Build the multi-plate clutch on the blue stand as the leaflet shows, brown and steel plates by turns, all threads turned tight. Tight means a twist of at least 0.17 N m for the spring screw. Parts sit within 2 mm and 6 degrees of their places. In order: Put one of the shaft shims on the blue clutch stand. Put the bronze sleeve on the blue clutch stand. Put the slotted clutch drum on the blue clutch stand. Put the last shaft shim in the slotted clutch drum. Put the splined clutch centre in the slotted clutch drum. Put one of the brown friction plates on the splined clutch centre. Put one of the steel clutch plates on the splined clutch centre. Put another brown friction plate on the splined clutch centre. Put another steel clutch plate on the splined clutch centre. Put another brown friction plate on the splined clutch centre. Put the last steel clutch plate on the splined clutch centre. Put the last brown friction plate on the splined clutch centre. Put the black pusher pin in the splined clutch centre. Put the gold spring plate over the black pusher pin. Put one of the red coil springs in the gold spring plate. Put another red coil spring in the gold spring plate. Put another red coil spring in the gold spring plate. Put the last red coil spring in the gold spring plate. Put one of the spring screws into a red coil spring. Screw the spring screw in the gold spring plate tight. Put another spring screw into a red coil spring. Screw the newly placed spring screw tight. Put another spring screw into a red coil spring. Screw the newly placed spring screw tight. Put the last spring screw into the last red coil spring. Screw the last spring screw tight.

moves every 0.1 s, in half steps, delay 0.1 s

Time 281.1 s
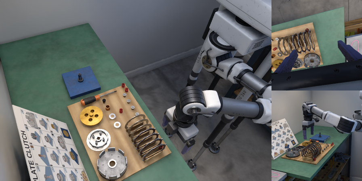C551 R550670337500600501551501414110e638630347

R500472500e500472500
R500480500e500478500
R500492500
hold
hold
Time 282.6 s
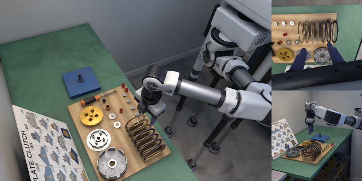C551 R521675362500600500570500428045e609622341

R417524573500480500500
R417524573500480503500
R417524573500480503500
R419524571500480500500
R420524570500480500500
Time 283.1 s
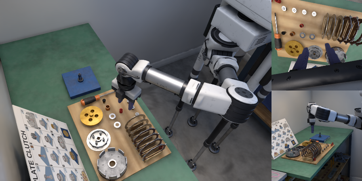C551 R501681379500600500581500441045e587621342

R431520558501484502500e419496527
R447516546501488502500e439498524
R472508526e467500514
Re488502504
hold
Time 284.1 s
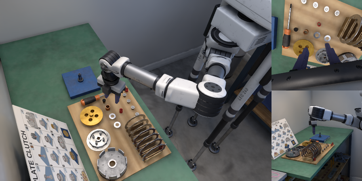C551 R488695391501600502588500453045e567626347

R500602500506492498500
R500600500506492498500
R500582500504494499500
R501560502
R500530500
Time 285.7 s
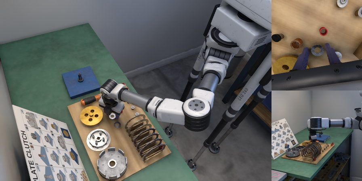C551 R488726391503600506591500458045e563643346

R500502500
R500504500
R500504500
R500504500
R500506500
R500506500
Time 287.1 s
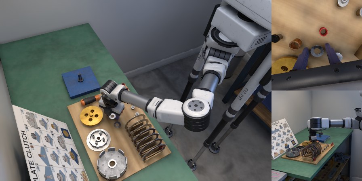C551 R488727391503600506591500458045e563643346

R501500502501498502460
R500500500502500499460
R500500500500500500462
R500500500500500500500
hold
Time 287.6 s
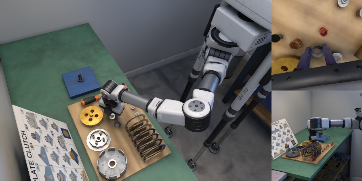C551 R489727392503600507591500458032e564644346

hold
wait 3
R494478505
R484456513
R463444537500498500500
R444448561500496500500
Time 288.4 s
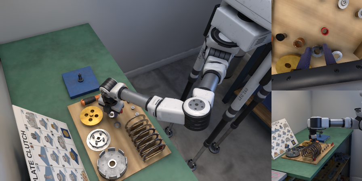C551 R486722393503600507591500459032e561640348

R431456577500494500500
R428462579500494500500
R426468581500494500500
R426472583
R425476585498496501500
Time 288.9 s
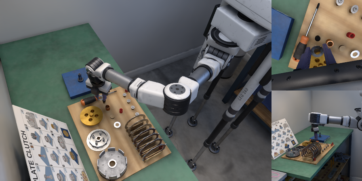C551 R471712411503600507593500463032e544638359

R425478585498494501500
R423480583501494502500
R423484583501494502500
R423494583498494501500
R428502582498494501500
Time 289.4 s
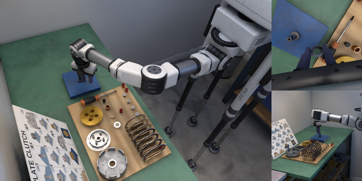C551 R449706435503600508595500468032e523639386

R444516564
R462524539
R481520515
hold
R500500500
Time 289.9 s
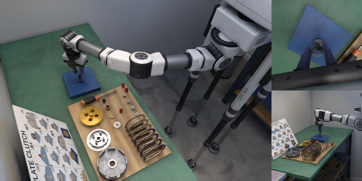C551 R439710447503600507595500470032e517643400

hold
hold
R506502501
R511504501
R508514501500498500500
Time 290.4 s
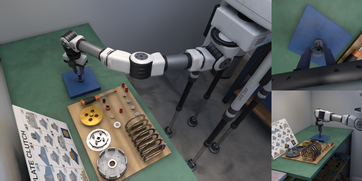C551 R440710447502600507595500470032e517643399

R504524502
R500532500
R500532500
R501532502
R501530502
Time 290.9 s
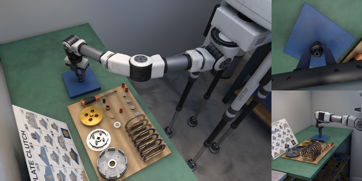C551 R440717447502600507596500470033e517646399

R501532502
R501532502500502500510
R501518502502502499508
R501506502502500499500
hold
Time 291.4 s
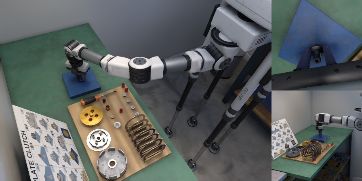C551 R440723447502600507595500470042e517649399

hold
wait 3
R500484500
R500466500
R500446500
R503436495498500501496
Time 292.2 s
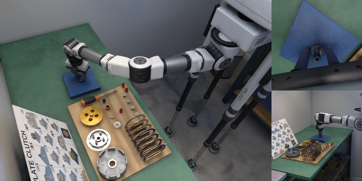C551 R440718447503600507595500470040e517646399

R526442471
R551456443498500501500
R571480422497500500500
R577498417497500500500
R577518417497500500500
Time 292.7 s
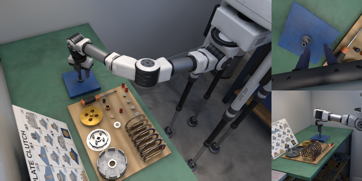C551 R451707435501600505595501470036e527638379

R575530418496500501500
R575534418
R576532420496500498500
R575528418496500498500
R572524421496500501500
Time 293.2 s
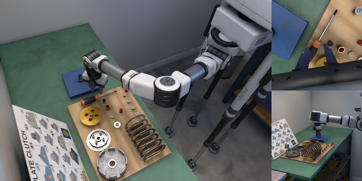C551 R470714414500600502595501470036e544637359

R558522438
R538520458
R519516479499500498500
hold
hold
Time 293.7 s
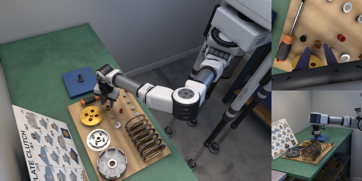C551 R481719402499600500595501470036e553637352

hold
R500508500
R500520500
R501526502
R501524502
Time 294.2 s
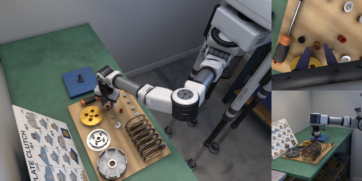C551 R481722402500600500595500470036e553638352

R500516500
hold
hold
R500498500499500498463
hold
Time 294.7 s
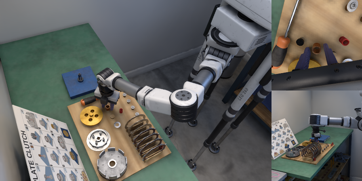C551 R481724402500600500595500470036e552640353

hold
hold
hold
hold
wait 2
R500476500
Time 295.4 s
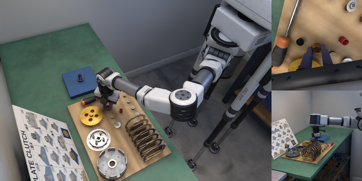C551 R481724402500600499595499470023e552640353

R495452504
R473440527
R449446554
R430456572
R424464578
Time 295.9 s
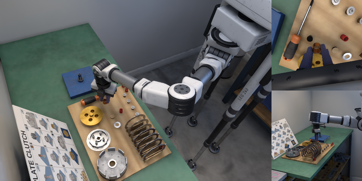C551 R474713410501600500595499470023e544635360

R424466578
R425468579
R424470580
R424476580
R421484580
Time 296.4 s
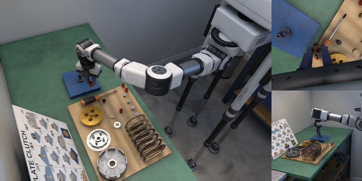C551 R455704430501600500595499470023e526635381

R424494578
R441510561
R462520539
R481516515
hold
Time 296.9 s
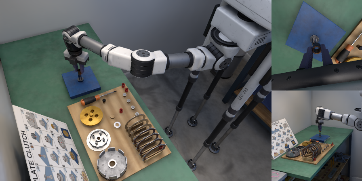C551 R440706446501600500595499470023e517639400

R500500500
hold
R500500500
R500502500
R498504501
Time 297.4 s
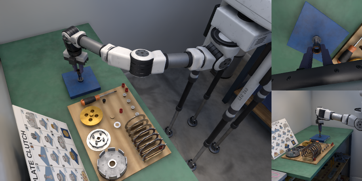C551 R440706446501600500595499470023e517639400

R498512501
R498522501
R500528500
R500528500
R500528500
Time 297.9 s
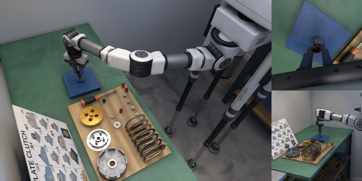C551 R439711446501600500595499470023e517642400

R500526500
R500526500501500502500
R500526500501500502510
R500518500
hold
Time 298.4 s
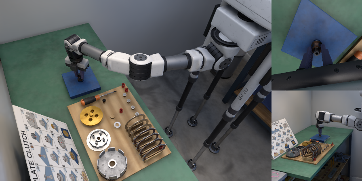C551 R440718446500600500595500470032e517645400

hold
hold
hold
R500478500
R502458496500500500540
R515456467500504500540
